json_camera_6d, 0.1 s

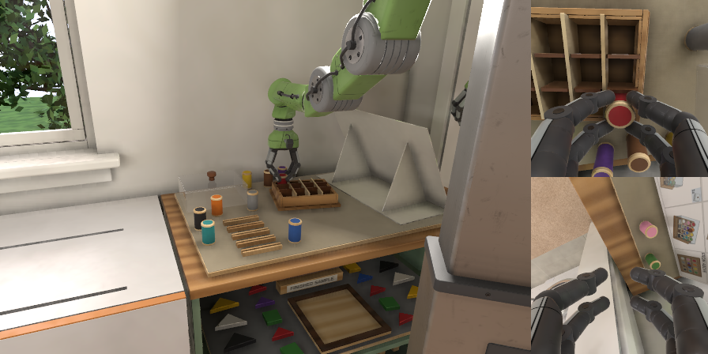R 630 -178 1181, -14 80 58, -99 -14 -4, 24, tips 18 -20 147, 18 20 147, -18 20 147, -18 -20 147. L 54 -4 1184, 0 95 32, -99 5 -15, 11, tips 19 14 146, 18 -13 147, -18 -13 147, -18 14 146. Base. Camera 494, 1 -94 -35
{"right": {"position": [0.630, -0.178, 1.181], "rotation": [-0.045, 0.583, -0.811, -0.989, -0.138, -0.044], "gripper": 0.024, "thumb": [0.018, -0.020, 0.147], "index": [0.018, 0.020, 0.147], "middle": [-0.018, 0.020, 0.147], "ring": [-0.018, -0.020, 0.147]}, "left": {"position": [0.054, -0.004, 1.184], "rotation": [0.162, 0.321, -0.933, -0.987, 0.050, -0.154], "gripper": 0.011, "thumb": [0.019, 0.014, 0.146], "index": [0.018, -0.013, 0.147], "middle": [-0.018, -0.013, 0.147], "ring": [-0.018, 0.014, 0.146]}, "base": [0.000, 0.000, 0.000]}

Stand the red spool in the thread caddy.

{"right": {"position": [0.630, -0.178, 1.181], "rotation": [-0.046, 0.583, -0.811, -0.989, -0.139, -0.044], "gripper": 0.023, "thumb": [0.018, -0.020, 0.146], "index": [0.018, 0.020, 0.147], "middle": [-0.018, 0.020, 0.147], "ring": [-0.018, -0.020, 0.147]}, "left": {"position": [0.053, -0.001, 1.185], "rotation": [0.162, 0.325, -0.932, -0.987, 0.050, -0.155], "gripper": 0.000, "thumb": [0.018, 0.012, 0.146], "index": [0.018, -0.009, 0.145], "middle": [-0.018, -0.010, 0.145], "ring": [-0.018, 0.010, 0.145]}, "base": [0.000, 0.000, 0.000]}
